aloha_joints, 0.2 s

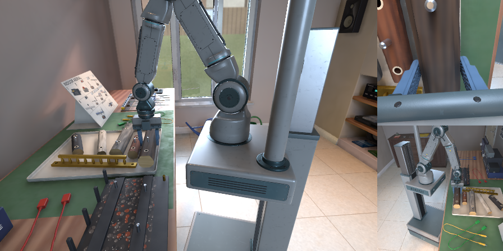R joints 4 26 7 139 -9 15 82, 385 12 59, 0 1 -100, -94 -33 0, 56. Torso joints 513. Base. Camera 30 674 461, 24 -88 -41, -97 -26 -2
[0.069, 0.447, 0.114, 2.434, -0.164, 0.265, 1.429, 0.50, 0.513, 0.000, 0.000, 0.000]

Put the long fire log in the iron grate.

[0.007, 0.349, 0.165, 2.439, -0.148, 0.359, 1.523, 0.41, 0.513, 0.000, 0.000, 0.000]
